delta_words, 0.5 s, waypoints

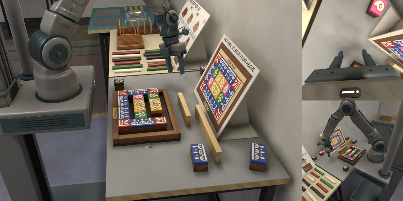R 91 555 1169, 16 98 -11, 69 -19 -70, 58. Base. Camera 640, -1 52 86, 100 3 0

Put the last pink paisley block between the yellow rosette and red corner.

R right 163 down 17 away 19 tipnear 6 cw 27 tipright 1
